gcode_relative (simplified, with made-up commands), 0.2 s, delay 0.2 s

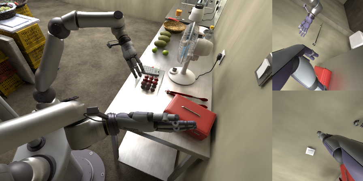R 544 -148 413, 69 65 30, 71 -69 -14, 33, tips 60 115 82, 34 160 104, 5 170 111, -22 160 105. L 531 201 225, 42 -28 -86, -1 95 -31, 106, tips 16 13 136, 28 -115 137, 5 -115 138, -18 -116 134. Camera 406 -412 729, 15 67 -73, 99 -15 6

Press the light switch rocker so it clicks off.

T1 G91 G1 X41.4 Y20.4 Z13.9 A2.4 B-3.0 C3.7 S33.5
T1 M100 (thumb) -0.7 0.5 0.0
T2 G91 G1 X-19.0 Y9.0 Z0.5 A1.3 B-3.4 C-3.2 S105.2
